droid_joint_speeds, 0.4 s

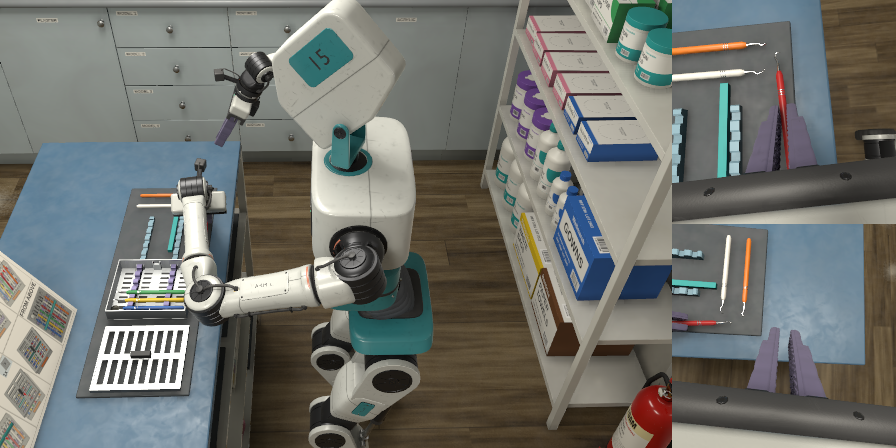R joints 72 94 -54 133 -96 81 44, 404 -380 149, 47 -2 -88, -5 -100 0, 13. L joints 73 3 -79 86 -106 67 -4, 434 -188 34, 6 -53 -85, -99 -11 0, 9. Torso joints 355. Base. Camera 114 1128 1299, -1 -72 -70, -100 0 2

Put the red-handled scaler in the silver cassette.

[0.00, -0.01, 0.00, 0.00, 0.00, 0.00, 0.00, 0.90, 0.16, 0.22, 0.09, 0.38, -0.16, 0.18, 0.74, 1.00, 0.000, 0.000, 0.000, 0.000]
